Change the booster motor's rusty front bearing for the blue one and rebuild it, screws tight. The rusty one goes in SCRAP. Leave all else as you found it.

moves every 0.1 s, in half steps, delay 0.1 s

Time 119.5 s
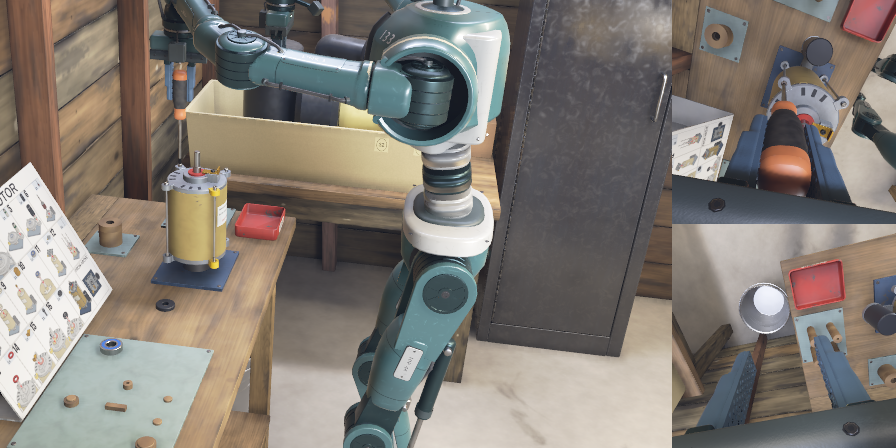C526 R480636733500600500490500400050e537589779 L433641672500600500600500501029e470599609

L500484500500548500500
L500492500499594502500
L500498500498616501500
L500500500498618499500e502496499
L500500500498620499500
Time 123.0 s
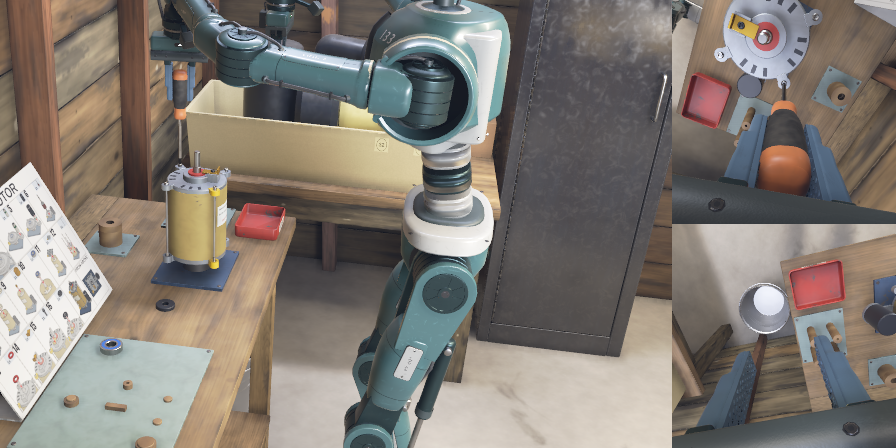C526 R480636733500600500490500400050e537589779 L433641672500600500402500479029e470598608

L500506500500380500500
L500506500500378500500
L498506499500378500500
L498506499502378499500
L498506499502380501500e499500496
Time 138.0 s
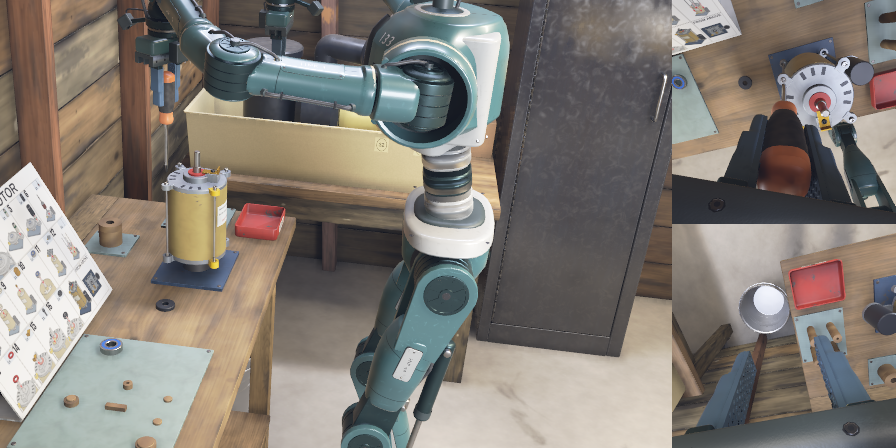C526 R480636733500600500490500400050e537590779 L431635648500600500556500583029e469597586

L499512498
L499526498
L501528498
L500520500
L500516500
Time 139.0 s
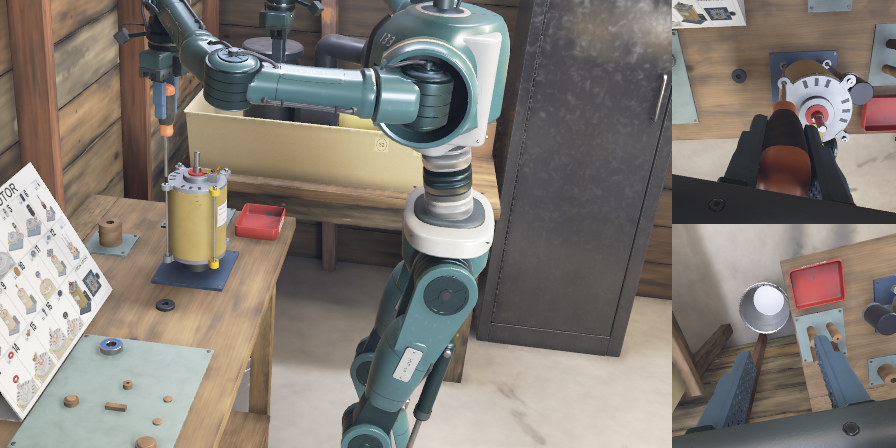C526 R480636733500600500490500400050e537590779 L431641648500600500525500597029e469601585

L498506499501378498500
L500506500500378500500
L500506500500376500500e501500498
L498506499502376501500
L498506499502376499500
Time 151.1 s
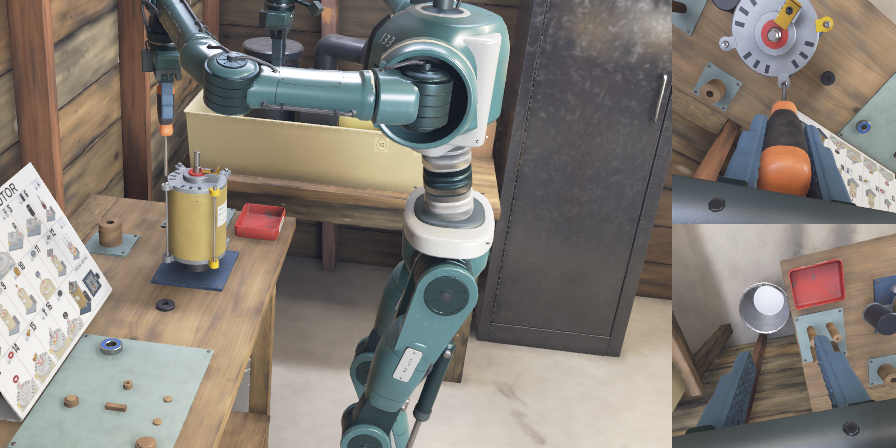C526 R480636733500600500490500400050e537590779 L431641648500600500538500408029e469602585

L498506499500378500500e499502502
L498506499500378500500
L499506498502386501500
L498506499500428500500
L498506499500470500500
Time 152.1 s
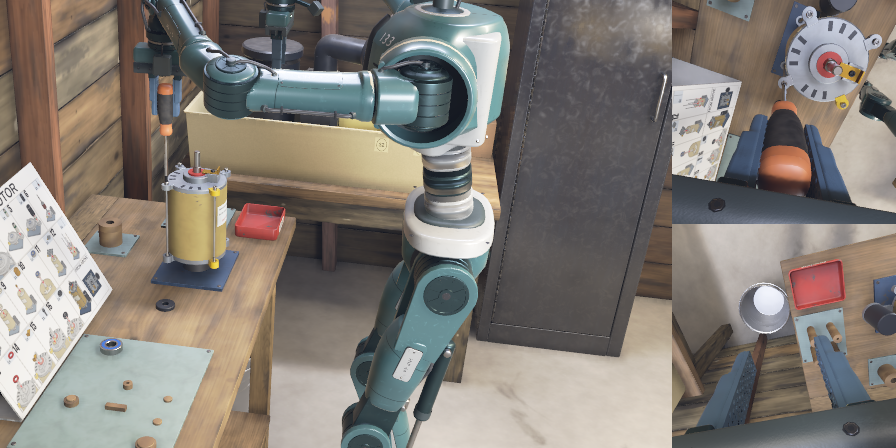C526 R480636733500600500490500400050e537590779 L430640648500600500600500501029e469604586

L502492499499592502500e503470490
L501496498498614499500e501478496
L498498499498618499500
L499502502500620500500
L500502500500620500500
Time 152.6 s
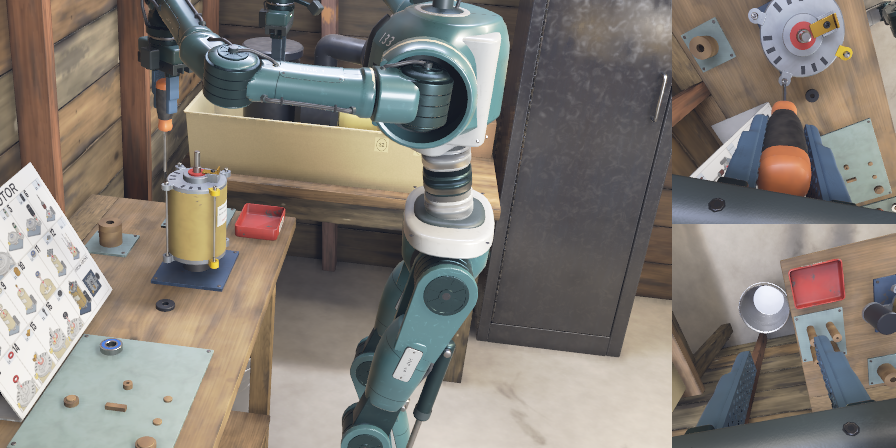C526 R480636733500600500490500400050e537590779 L430639648500600500566500425029e469599585

L500498500499620502500e501496496
L500500500498620501500
L500500500498620501500
L500498500498620499500
L500500500498620499500e499496502
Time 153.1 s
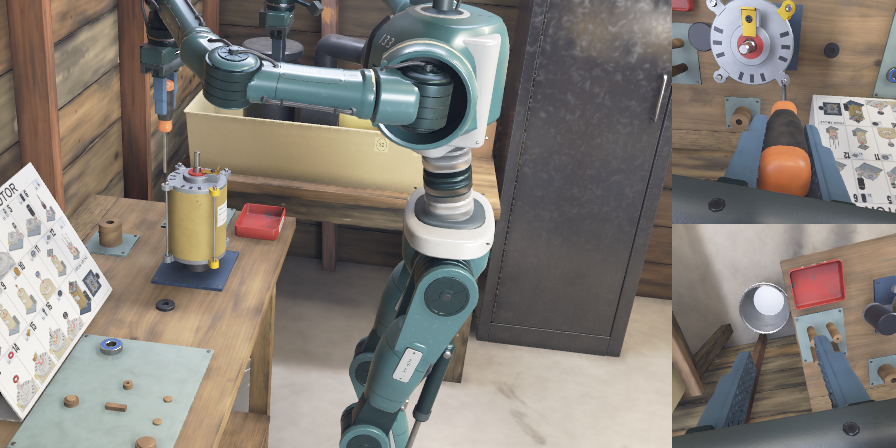C526 R480636733500600500490500400050e537590779 L430639648499600500463500407029e469600585

L500500500500620500500
L500500500500620500500
L500500500500618500500
L499500502498618501500e502494501
L502500501498620501500
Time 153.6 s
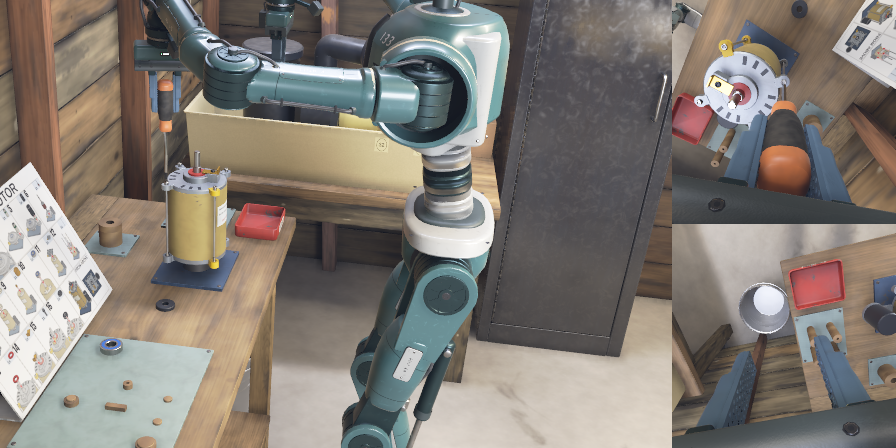C526 R480636733500600500490500400050e537590779 L430639648500600501401501489029e469600585

L502500501499620502500
L500500500500620500500
L498502499500620500500e500498500
L500502500500620500500
L500502500499620502500
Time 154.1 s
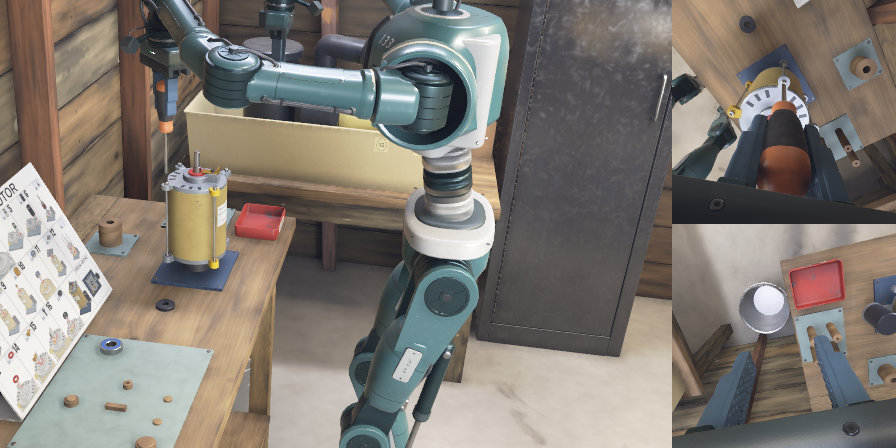C526 R480636733500600500490500400050e537591779 L430639648500600500444500583029e469599585

L500504500498610501500
L500508500500572500500
L502512501500520500500e501498496
L500510500500456500500
L500506500500408500500
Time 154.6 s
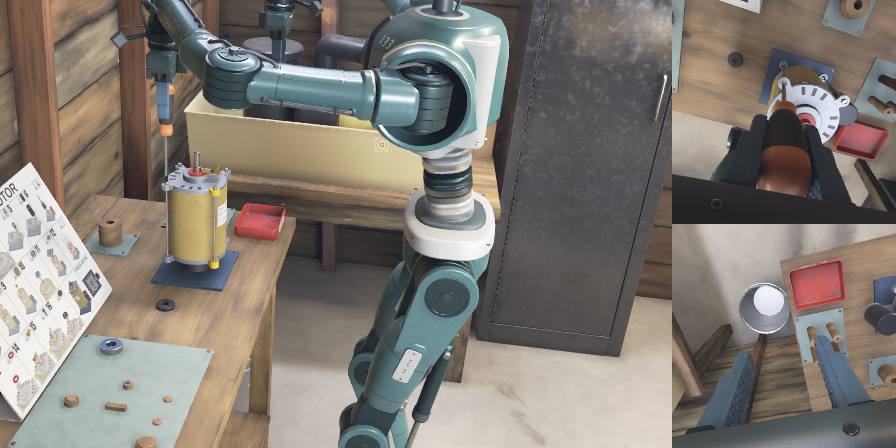C526 R480636733500600500490500400050e537591779 L431641648500600500500500600029e469600585

L498506499501384498500
L498506499501380498500
L500506500500378500500e501502496
L500506500500378500500
L500506500502378501500
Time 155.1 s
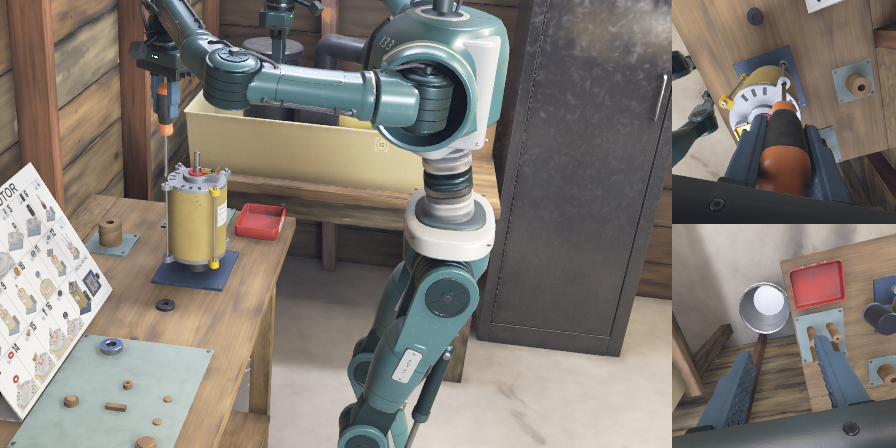C526 R480635733500600500490500400050e537591779 L431641648500600500414500552029e469600585

L498506499502378499500
L498506499502378499500e498500499
L498506499500378500500
L500506500500378500500
L498506499502378501500
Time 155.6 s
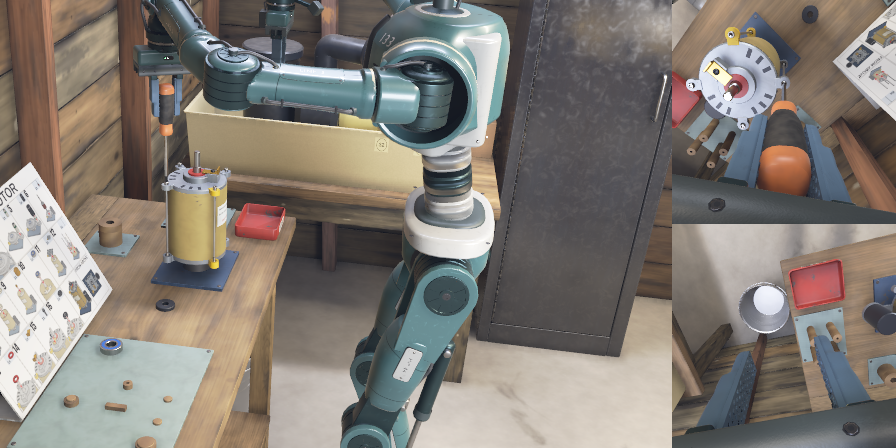C526 R480636733500600500490500400050e537590779 L431641648500600500415500448029e469600585

L498506499502378501500e501500496
L498506499502378501500
L498506499500378500500
L498506499500378500500
L498506499502378501500
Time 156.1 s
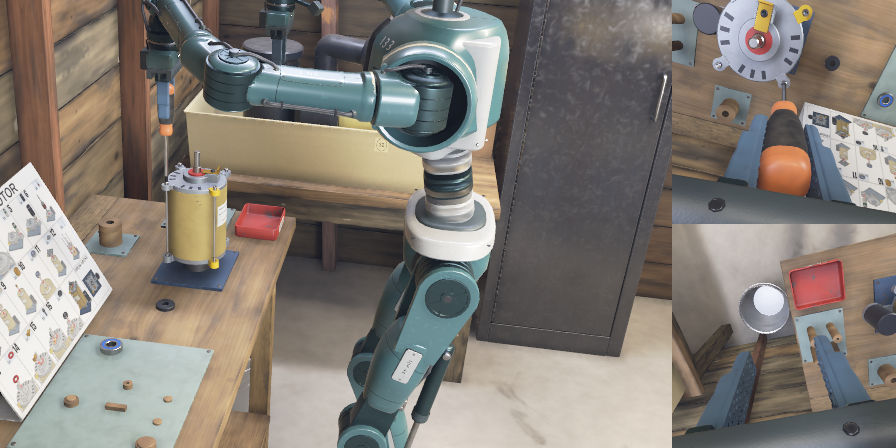C526 R480636733500600500490500400050e537591779 L431641648500600500507500400029e469601585

L498506499502378501500e498502499
L498506499500378500500
L498506499500380500500
L498506499500380500500e499502502
L498506499500388500500
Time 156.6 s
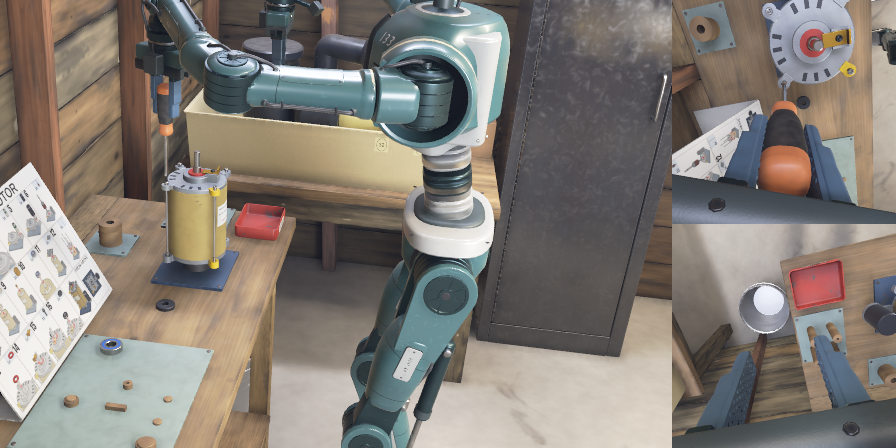C526 R480636733500600500490500400050e537590779 L431641648500600500591500459029e469602585

L498506499500426500500
hold
hold
hold
L500494500
L501486498499508502500
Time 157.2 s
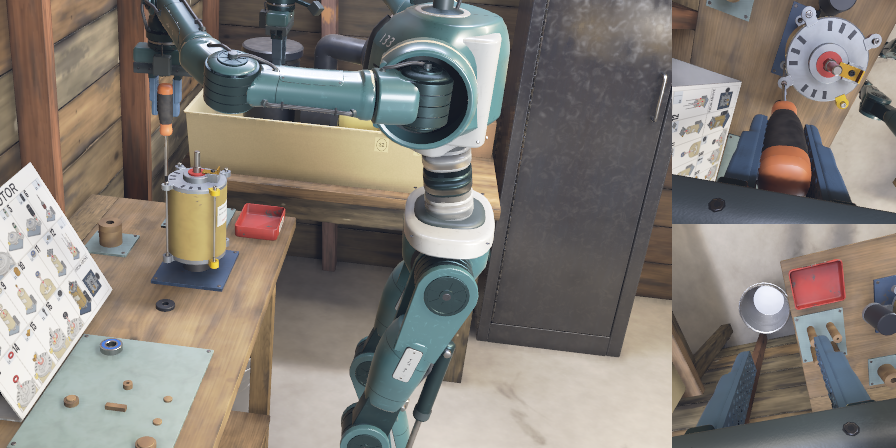C526 R480636733500600500490500400050e537590779 L431641648500600500600500501029e469602586

L501484498499548502500
L500492500500592500500
L500498500498614499500
L500502500498618499500e499492502
L500500500498620499500
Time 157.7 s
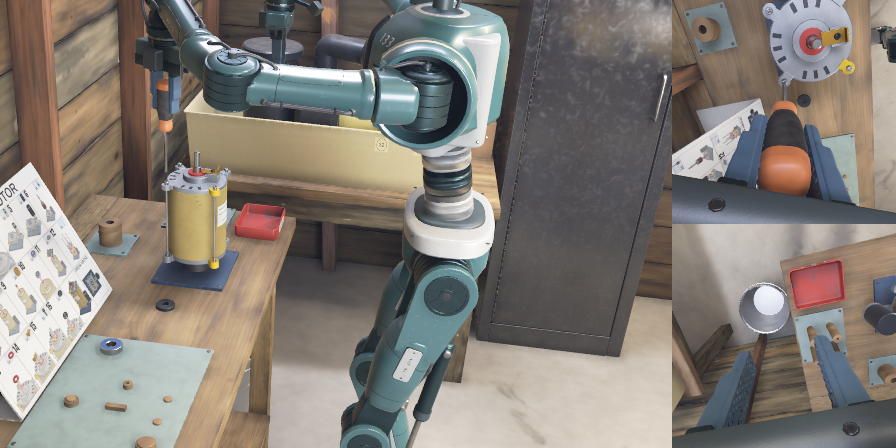C526 R480636733500600500490500400050e537590779 L431639648500600500580500440029e469601586

L500498500500620500500
L500498500500620500500
L498500499499618502500
L498500499499618502500e501494496
L500500500498618499500
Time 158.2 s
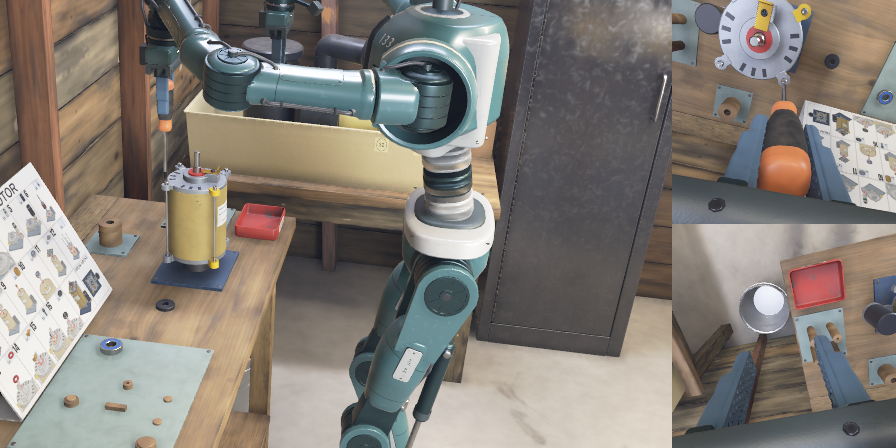C526 R480636733500600500490500400050e537590779 L430638648499600500484500401029e469601585

L500500500498620499500
L501500502500620500500
L500500500499620502500e501496496
L500498500499620502500
L500498500498620501500
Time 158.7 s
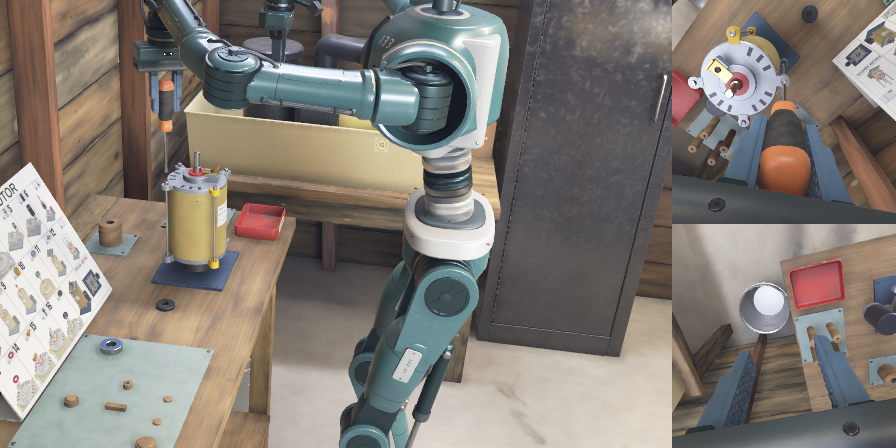C526 R480636733500600500490500400050e537591779 L430639648500600500405500468029e469600585

L500500500498620499500
L500502500498620499500e499496502
L500502500500620500500
L502502501499620502500
L502504501499618502500
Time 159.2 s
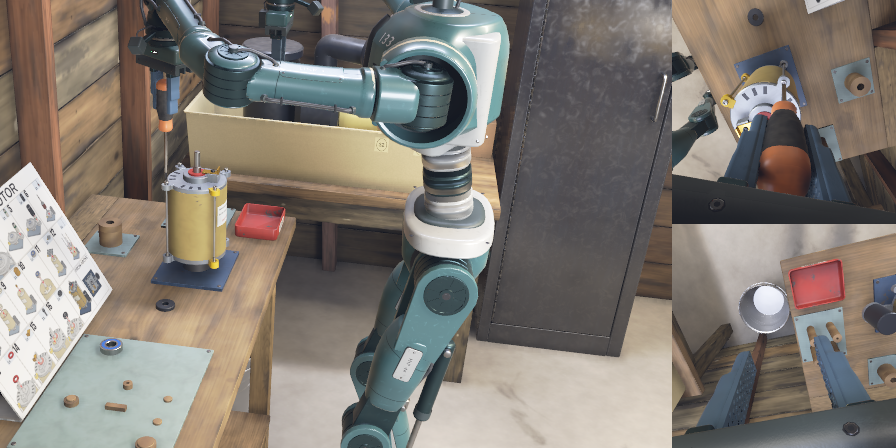C526 R480636733500600500490500400050e537590779 L430639648500600500428500569029e469599586

L500502500500618500500e500496500
L498502499500612500500
L500506500500572500500
L500512500500520500500
L500510500500456500500
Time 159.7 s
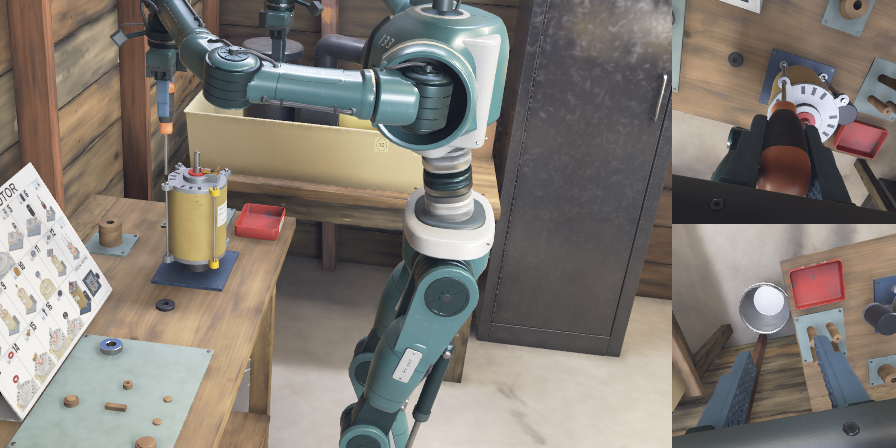C526 R480636733500600500490500400050e537591779 L430640648500600500504500600029e469600585

L500506500500408500500
L500506500500384500500e501500498
L500506500501378498500
L498506499501378498500
L498506499501378498500
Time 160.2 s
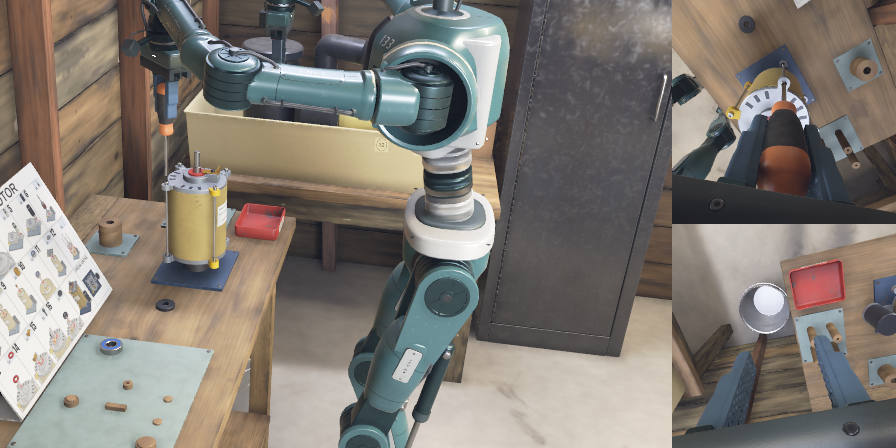C526 R480636733500600500490500400050e537591779 L430640648500600500427500568029e469600585

L500506500500380500500e501504496
L500506500500380500500
L500506500502378501500
L498506499502378501500e498502499
L498506499502378501500
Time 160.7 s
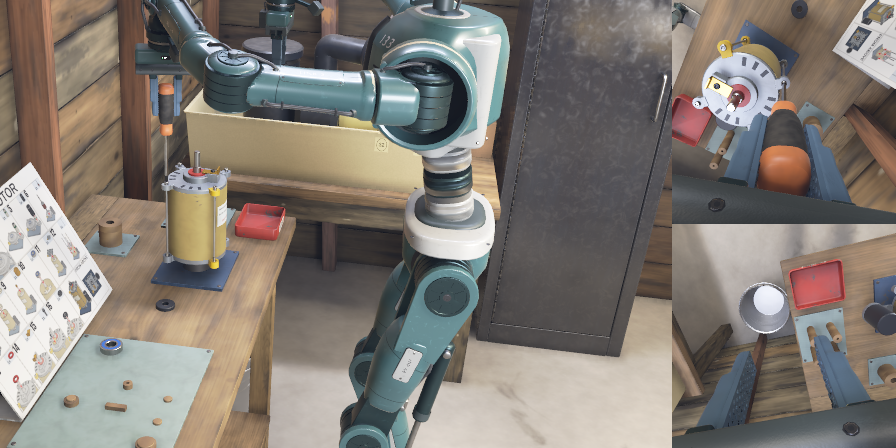C526 R480636733500600500490500400050e537591779 L431640648500600500405500468029e469601585

L498506499502378501500
L498506499500378500500e499500502
L498506501500378500500
L498506499500378500500
L498506499502380501500
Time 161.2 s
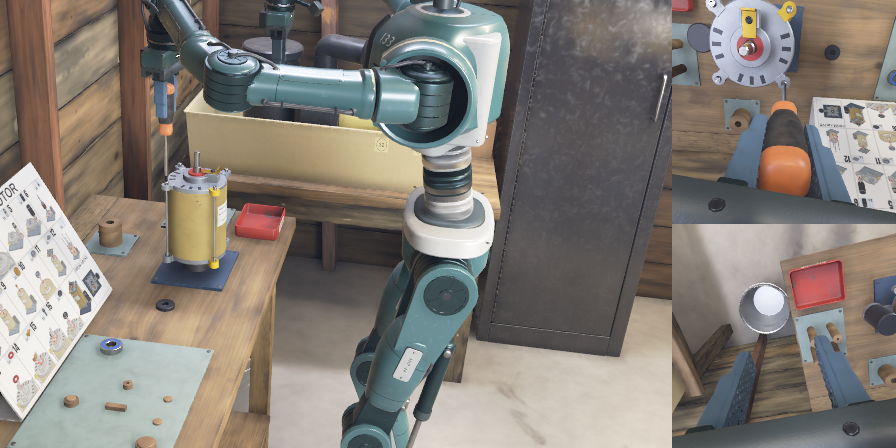C526 R480636733500600500490500400050e537590779 L431640648500600500485500401029e469601585

L498506499502380501500e501506496
L498506499500378500500
L498506499500378500500
L498506499500378500500e501504498
L498506499500378500500
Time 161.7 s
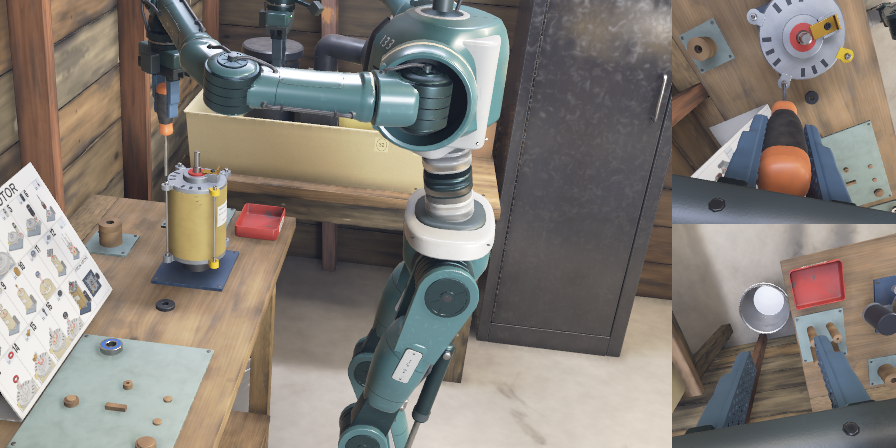C526 R480636733500600500490500400050e537591779 L431640648500600500581500441029e469602586

L498506499500386500500
L500506500500428500500
L500506500499472502500
hold
L499506498500498500500
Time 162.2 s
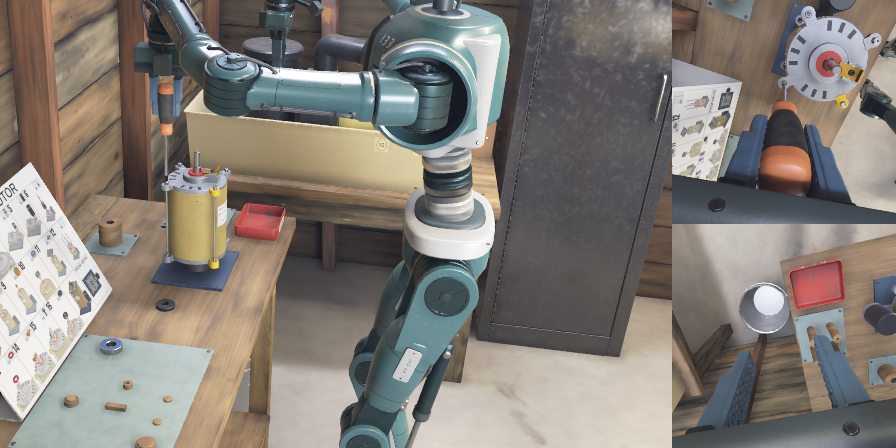C526 R480636733500600500490500400050e537591779 L431640648500600500600500501029e469603586

L499504498
L498494499
L498486499500508500500
L500486500499548502500e500486500
L500492500498592501500e500486500
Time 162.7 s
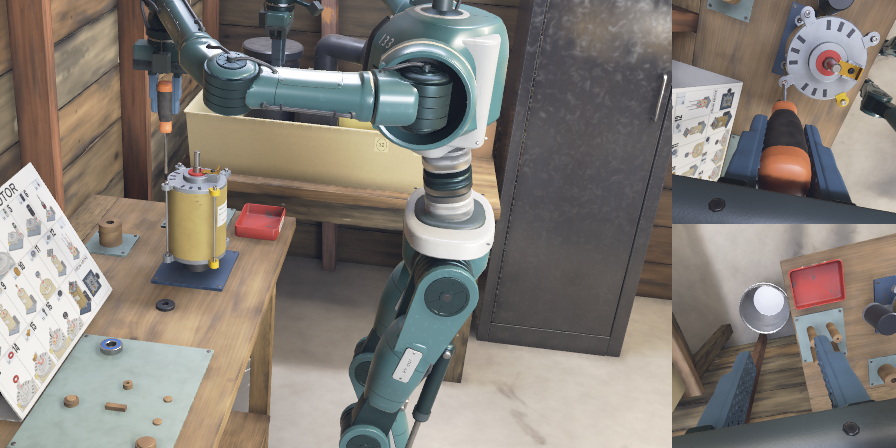C526 R480636733500600500490500400050e537591779 L430639648500600500600500496029e469602586

L501498498498614501500e501494496
L500500500500618500500
L500502500500618500500
L500498500498620499500e499490502
L500500500498620499500
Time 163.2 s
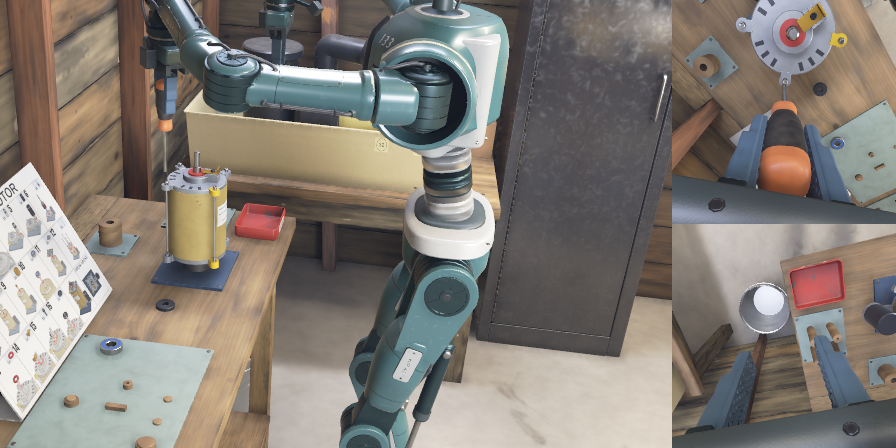C526 R480636733500600500490500400050e537590779 L430638648499600500548501412029e469601585

L500498500498620499500
L500500500500618500500
L500500500499618502500
L500500500499620502500e501494496
L500500500498620501500
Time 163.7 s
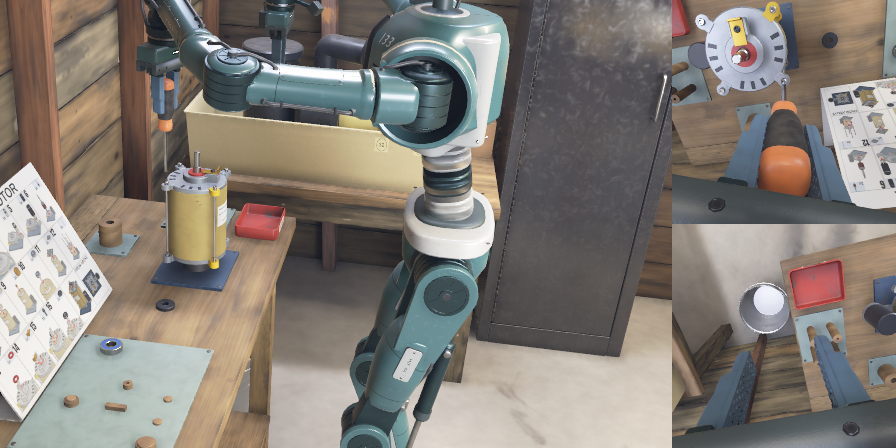C526 R480636733500600500490500400050e537590779 L430638648500600500444500417029e469601585

L500498500498620499500
L499500502498620499500
L500500500500620500500
L500500500499620502500e501496496
L500500500499620502500
